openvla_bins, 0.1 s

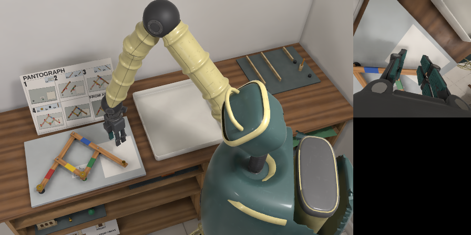R -267 90 1710, -3 63 78, 69 57 -44, 37. Base. Camera 1497, 1 -63 -78

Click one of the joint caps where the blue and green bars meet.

132 124 131 128 128 128 85 128 128 128
